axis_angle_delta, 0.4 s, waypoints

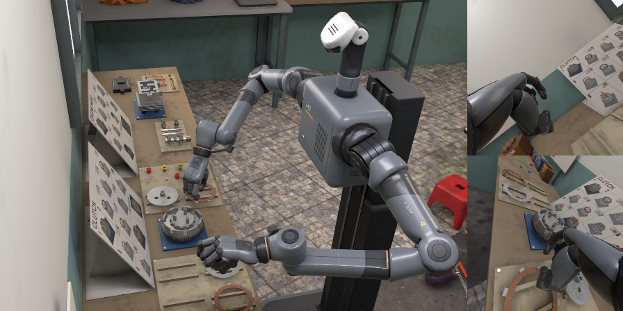R 452 -168 46, -1 2 -100, 64 77 1, 14, tips 17 26 108, 26 68 109, 6 44 75, -13 40 67. L 526 307 198, 65 -13 -75, -74 13 -66, 13, tips 17 -26 108, 26 -67 109, 6 -44 75, -13 -40 67. Base. Camera 731 1221 1154, -23 -80 -55, -97 25 4

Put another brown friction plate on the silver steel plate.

right position: 0.6 -1.0 -3.8; rotation: -0.77 -0.63 0.09 0.7; gripper: 1.4; thumb: 0.0 0.0 0.0; index: 0.0 0.0 0.1; middle: 0.0 0.0 0.0; ring: 0.0 0.0 0.0
left position: 0.0 0.0 0.0; gripper: 1.3; thumb: 0.0 0.0 0.0; index: 0.0 0.1 0.0; middle: 0.0 0.0 0.0; ring: 0.0 0.0 0.0
